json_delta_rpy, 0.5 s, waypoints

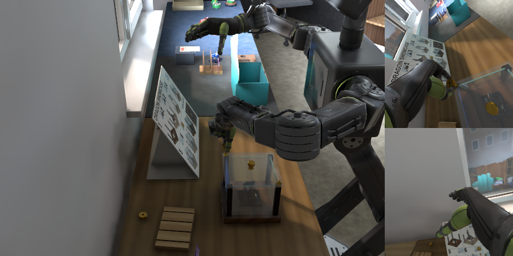R 455 -93 1277, 50 72 -47, 86 -36 35, 96, tips 15 -12 123, 21 106 124, 4 106 125, -13 107 122, -28 104 102. L 389 75 993, -1 0 -100, -15 99 0, 11, tips 15 -29 124, 15 -65 125, 7 -45 63, -10 -42 56, -22 -41 51. Camera 480 1144 1754, 1 -84 -54, -100 0 -2

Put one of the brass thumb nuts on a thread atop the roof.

{"right": {"rotation": {"roll": 0.0, "pitch": -0.1, "yaw": 0.0}}, "left": {"position": {"x": -0.8, "y": -0.4, "z": -11.0}, "grip": 0.00, "thumb": {"thumb_x": 1.0, "thumb_y": -10.9, "thumb_z": -3.3}, "index": {"index_x": 2.1, "index_y": 10.7, "index_z": -3.0}, "middle": {"middle_x": 0.0, "middle_y": 0.3, "middle_z": 0.3}, "ring": {"ring_x": -0.4, "ring_y": 0.5, "ring_z": 0.4}, "little": {"little_x": 0.5, "little_y": 0.5, "little_z": 0.3}}}
